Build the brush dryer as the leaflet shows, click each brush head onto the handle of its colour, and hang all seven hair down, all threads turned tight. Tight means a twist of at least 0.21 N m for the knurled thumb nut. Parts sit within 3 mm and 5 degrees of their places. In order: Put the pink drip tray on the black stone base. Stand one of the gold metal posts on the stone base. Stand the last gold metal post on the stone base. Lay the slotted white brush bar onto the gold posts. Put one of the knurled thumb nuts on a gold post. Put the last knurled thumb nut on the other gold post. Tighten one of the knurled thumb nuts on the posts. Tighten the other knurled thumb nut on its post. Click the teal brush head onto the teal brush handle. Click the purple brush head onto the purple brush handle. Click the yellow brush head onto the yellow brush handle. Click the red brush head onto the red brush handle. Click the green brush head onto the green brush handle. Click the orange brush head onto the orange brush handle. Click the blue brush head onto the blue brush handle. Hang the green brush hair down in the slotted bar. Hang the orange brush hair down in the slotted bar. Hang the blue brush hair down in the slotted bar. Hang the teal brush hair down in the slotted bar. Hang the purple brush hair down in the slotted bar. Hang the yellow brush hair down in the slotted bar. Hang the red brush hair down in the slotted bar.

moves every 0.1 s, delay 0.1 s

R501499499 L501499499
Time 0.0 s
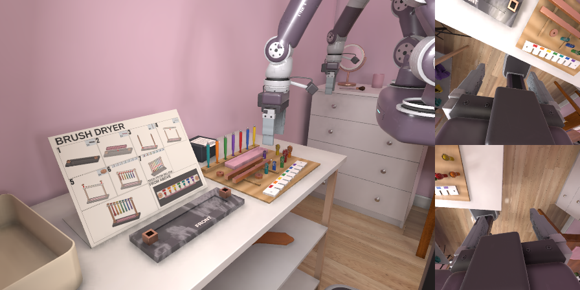C520 R626551573500600501544499590094e643442530 L538560438500600500545500589094e574445423

B501503499
B502510498
B504520496
B507529494
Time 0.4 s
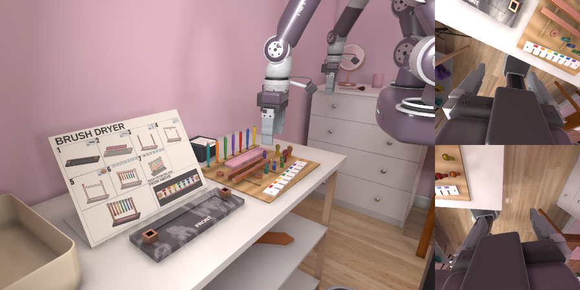C520 R625551572500600500545500589094e642442528 L537559437499600499545501589094e573445422

B510539492
B511547490
B513554489
B514558488
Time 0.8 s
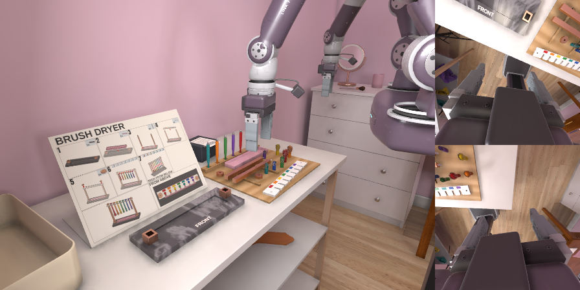C520 R614551555500600501547500588094e630442511 L523560423500600500548500588094e558445407

B515562487
B515565486
B516567486
B516567486
